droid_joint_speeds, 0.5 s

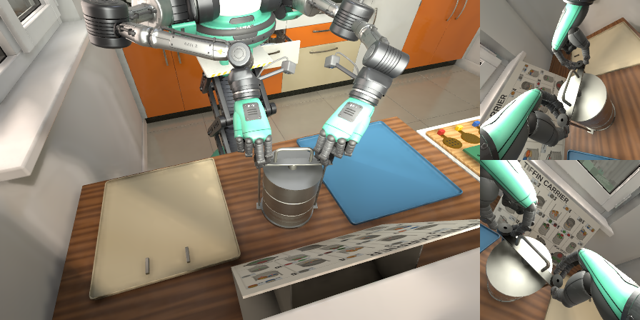R joints 108 42 -106 99 61 -67 75, 593 -149 207, 0 0 -100, 99 -17 0, 21, tips 14 27 124, 24 62 125, 6 64 126, -10 41 59, -22 40 54. L joints 88 12 -72 47 95 -66 -38, 651 1 206, 0 0 -100, -39 92 0, 21, tips 16 -29 124, 24 -65 125, 6 -64 126, -10 -41 58, -22 -41 53. Torso joints 254. Base. Camera 987 -325 624, -68 22 -70, 35 94 -5

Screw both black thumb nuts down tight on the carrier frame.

[-0.15, -0.70, 0.13, -0.82, 0.28, -1.17, 1.52, 0.94, 0.000, 0.000, 0.000, 0.000, 0.000, 0.000, 0.000, 0.000, 0.000, 0.000, 0.000, 0.000, 0.000, 0.000, 0.000, 0.01, -0.04, 0.03, -0.08, 0.04, -0.06, -0.15, 0.94, 0.000, 0.000, 0.000, 0.000, 0.000, 0.000, 0.000, 0.000, 0.000, 0.001, -0.004, -0.001, -0.002, -0.001, -0.004, 0.000, 0.000, 0.000, 0.000]
